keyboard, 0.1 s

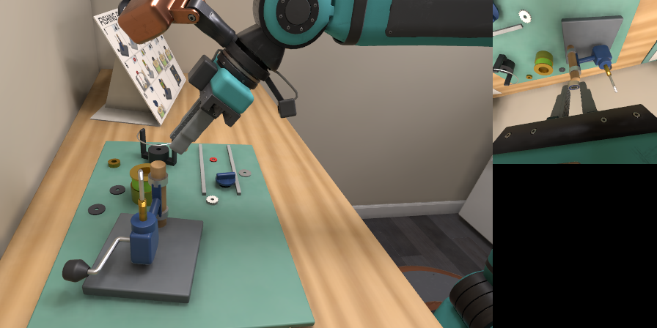R -69 222 418, -57 82 -10, 18 0 -98, 20. Base. Camera 408, 6 52 85, 99 -11 0

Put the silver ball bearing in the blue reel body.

> a7 r8 s19 q1 x4
